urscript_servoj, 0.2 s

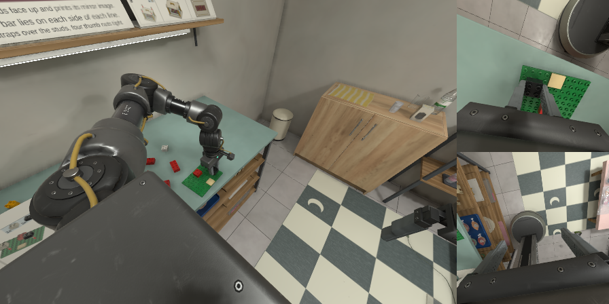R joints 127 31 -87 138 -79 36 -158, 350 -155 353, 0 0 -100, 0 -100 0, 110. L joints 88 59 -110 120 -72 -12 -115, 402 400 42, 0 0 -100, -99 -11 0, 30. Torso joints 744. Base. Head 40 47. Camera 111 75 640, 52 43 -74, 64 -77 1
servoj([2.2087, 0.5346, -1.5180, 2.4022, -1.3705, 0.6362, -2.7588]) # right
rq_move(0) # right
servoj([1.5314, 1.0308, -1.9197, 2.0887, -1.2570, -0.2142, -2.0009]) # left
rq_move(184) # left
set_torso([0.744])
set_base([0.000, 0.000, 0.0000])
set_head([0.6981, 0.8193])

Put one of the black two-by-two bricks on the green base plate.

servoj([1.5298, 1.0340, -1.9203, 2.0915, -1.2563, -0.2167, -2.0016]) # left
rq_move(254) # left
set_base([0.000, 0.000, -0.0002])
